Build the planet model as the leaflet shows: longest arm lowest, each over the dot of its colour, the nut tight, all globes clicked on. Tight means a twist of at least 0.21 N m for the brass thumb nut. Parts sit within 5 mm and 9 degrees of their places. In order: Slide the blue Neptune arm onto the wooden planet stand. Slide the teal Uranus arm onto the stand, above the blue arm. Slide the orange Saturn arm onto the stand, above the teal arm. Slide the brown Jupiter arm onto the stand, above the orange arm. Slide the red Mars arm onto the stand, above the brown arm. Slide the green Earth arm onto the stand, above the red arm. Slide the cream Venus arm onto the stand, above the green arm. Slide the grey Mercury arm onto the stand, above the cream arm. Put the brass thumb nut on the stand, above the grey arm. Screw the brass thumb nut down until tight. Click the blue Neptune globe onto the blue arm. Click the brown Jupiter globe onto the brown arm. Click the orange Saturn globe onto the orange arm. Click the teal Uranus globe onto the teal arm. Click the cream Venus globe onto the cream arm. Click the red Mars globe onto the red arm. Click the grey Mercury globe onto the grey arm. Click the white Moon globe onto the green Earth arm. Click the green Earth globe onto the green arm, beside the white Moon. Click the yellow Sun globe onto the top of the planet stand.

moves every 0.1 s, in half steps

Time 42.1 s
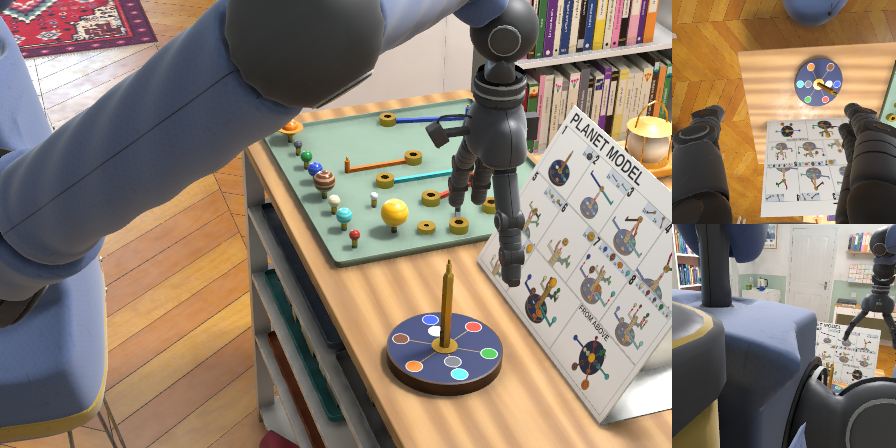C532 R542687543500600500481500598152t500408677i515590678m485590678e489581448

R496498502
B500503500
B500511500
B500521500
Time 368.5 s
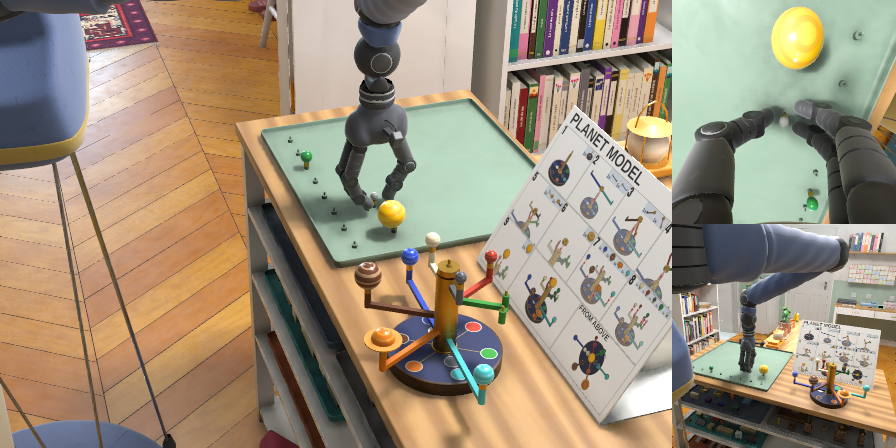C532 R512753677500600500406500465023t500477677i515522678m485522678e522612585

hold
Rt500504501m500497501
Rt500506499m500493498
Rt500507499m500493498
Rt500508498m500493498
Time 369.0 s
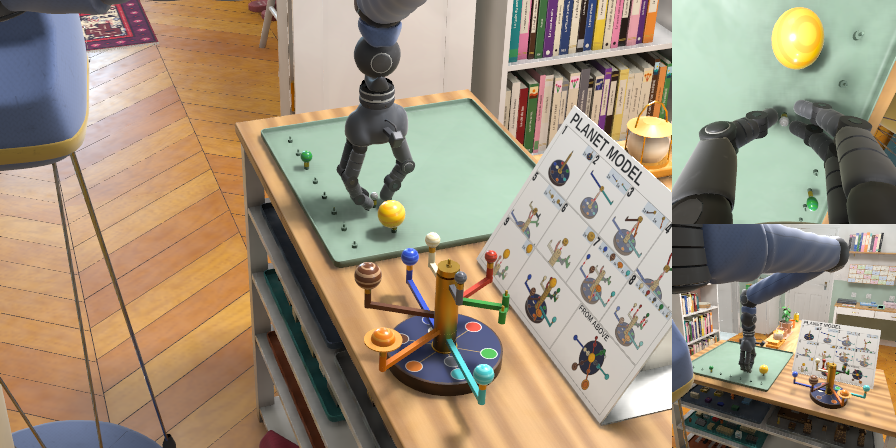C532 R513753677500600500406500465016t500482676i515522678m485517677e522611585

Rt500507498m500493497
Rt500507498m500493497
Rt500506498m500493497
Rt500506499
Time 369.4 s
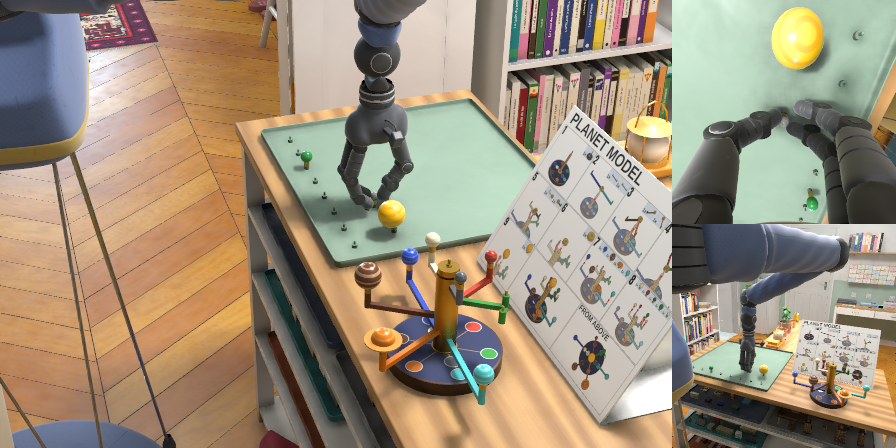C532 R513753677500600500406500465010t500486676i515522678m485514676e522611585

hold
hold
hold
R498492501
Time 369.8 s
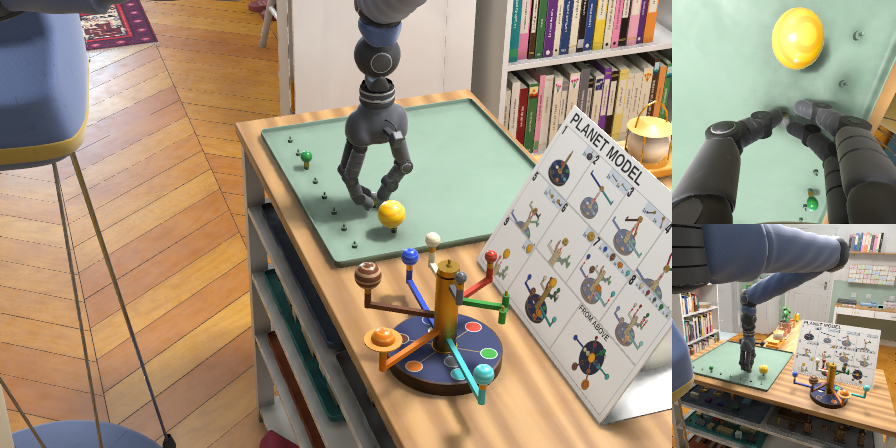C532 R513753677500600500406500465009t500487676i515522678m485514676e522611585

R498484501
R496474502
R496470502
R498472501
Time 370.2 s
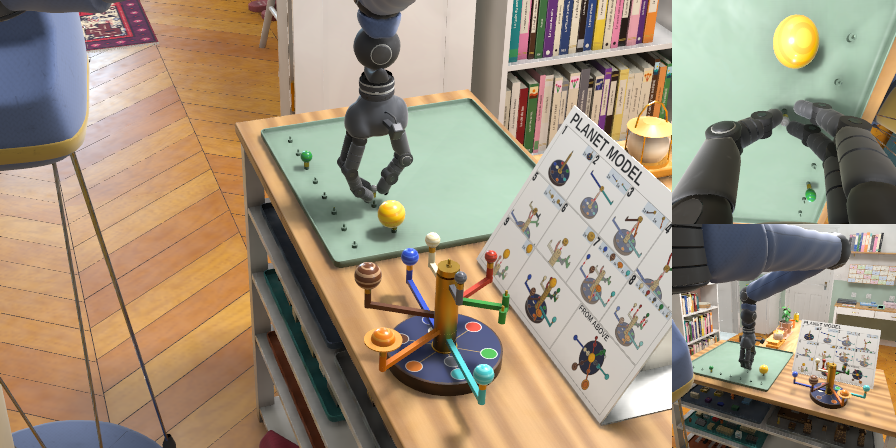C532 R512748677500600500406500465009t500487676i515522678m485515676e522609584

R498476501
R498484501
hold
hold
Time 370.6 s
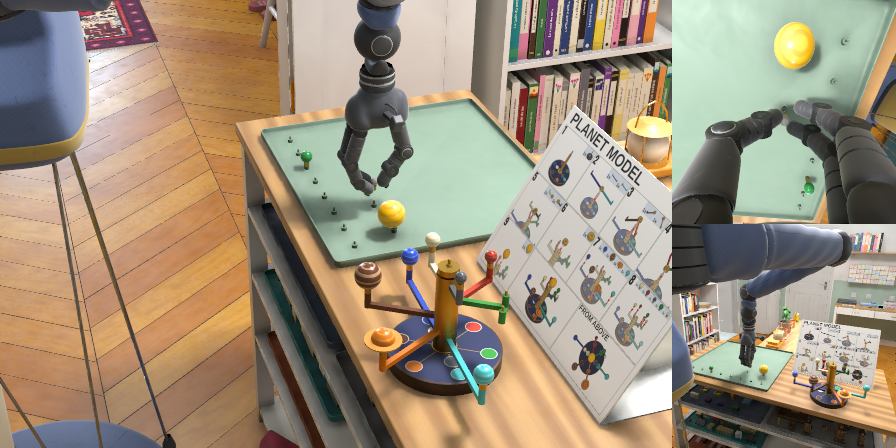C532 R513745677500600500406500465009t500487676i515522678m485515676e522607583

R497480504500498500500
R498458501500496500500e496468497
R500430496499488498500
R501410488499480498500
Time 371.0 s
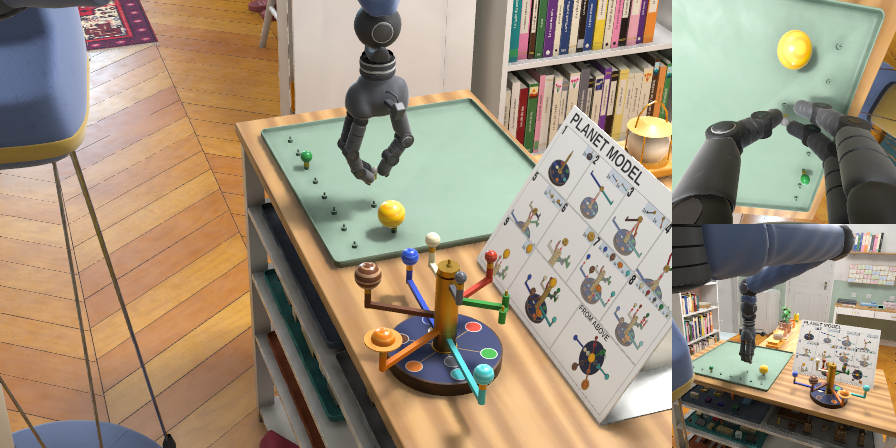C532 R513737677501600500408501461009t500487676i515522678m485515676e521599582

R507404474498468501500
R513406458498460501500
R519418439498456501500e474432433
R525434423499454498500e469440419
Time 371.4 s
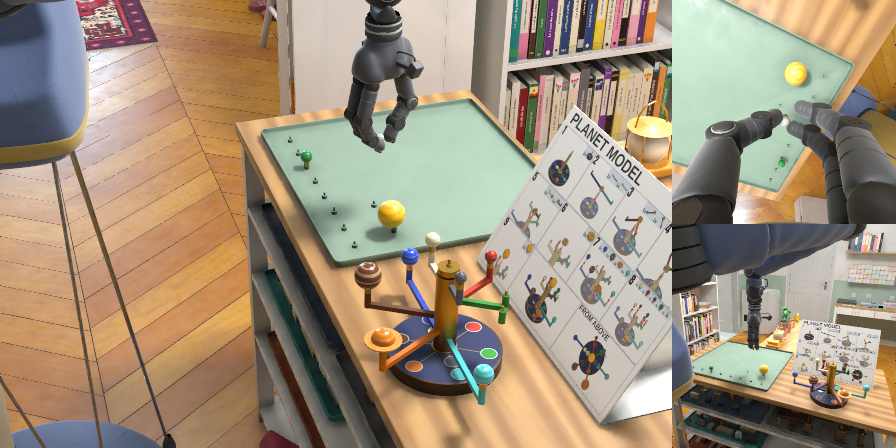C532 R516718668501600500423501437009t500487676i515522678m485515676e516584570

R529454413500454500500e469462408
R532468406498454501500e469476404
R530484403497456499500e468486407
R532494402499456498500e465490410
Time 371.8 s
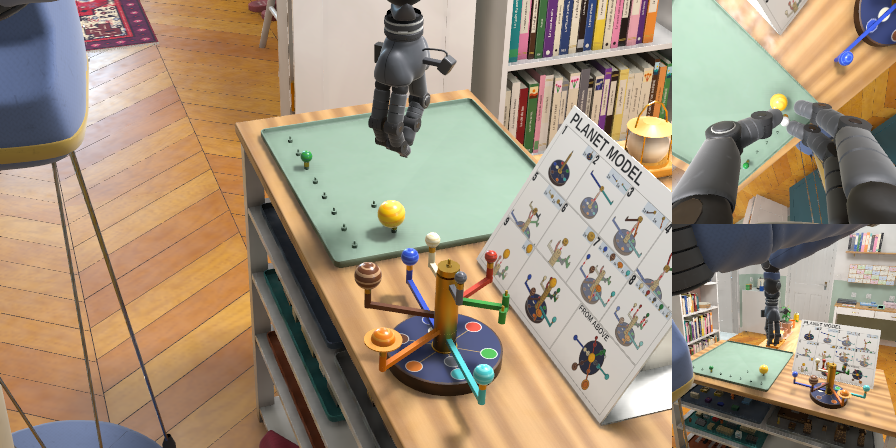C532 R523711647502600501449502414009t500487676i515522678m485515676e509577550

R531496400499454498500
R531496400499454498500
R531496400499454498500
R531498400500454500500e458534405
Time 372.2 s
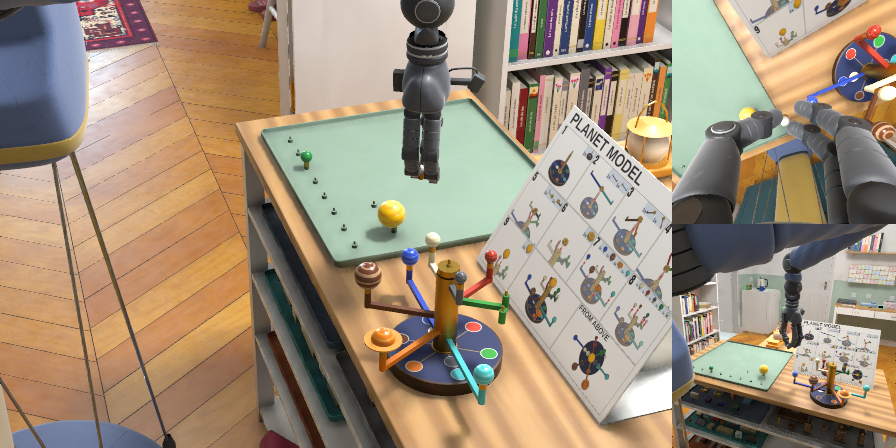C532 R531711625503600502481503402009t500487676i515522678m485515676e501577530

R532498402500456500500e457538407
R533500399499456498500
R532498402499454498500
R530496403499454498500e454538424
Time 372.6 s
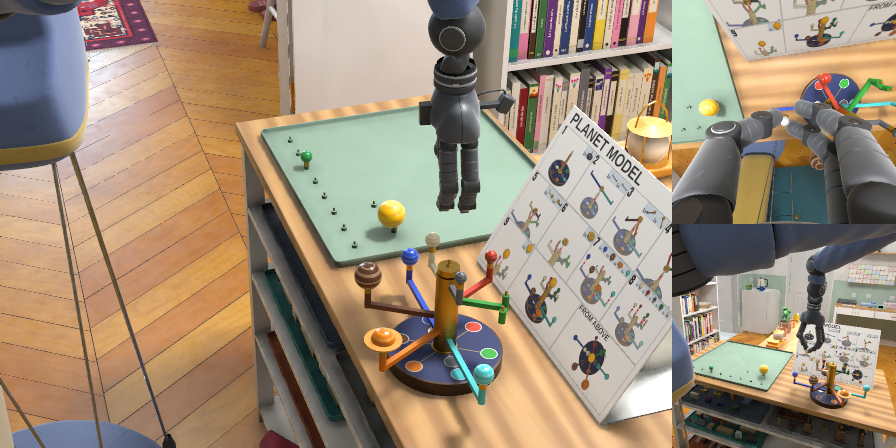C532 R539711603502600504515504401009t500487676i515522678m485515676e491582512

R530496401499454498500
R530500398500454500500
R532502402500456500500
R532504402499456498500
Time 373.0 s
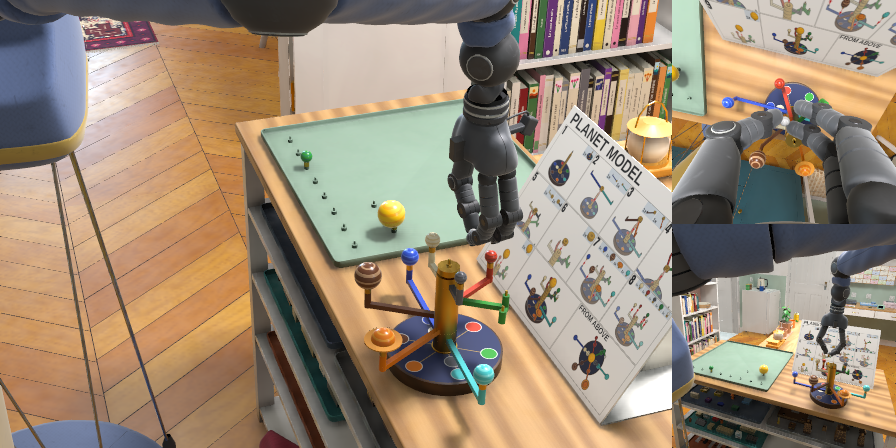C532 R547711581501600506548505412009t500487676i515522678m485515676e481588498

R529508405499464498500e468510467
R527514413500474500500e477512476
R519522439500486500500e489514486
R512524465499494498500
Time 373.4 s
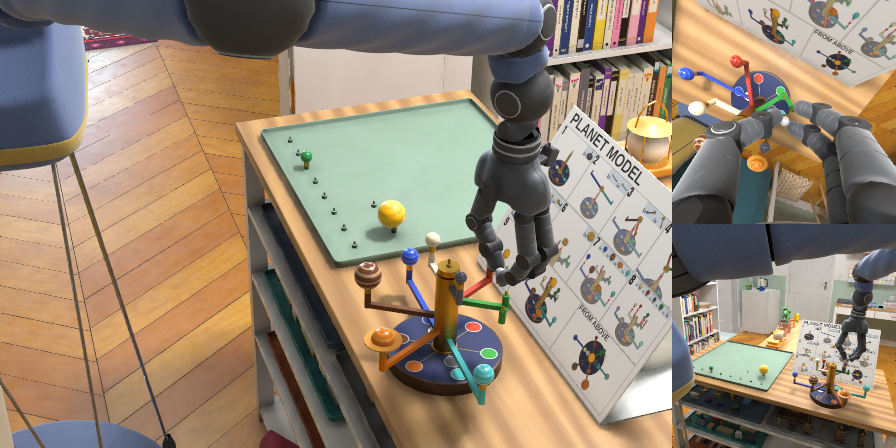C532 R552714564500600507564506424009t500487676i515522678m485515676e475590492

R503514488
hold
hold
hold
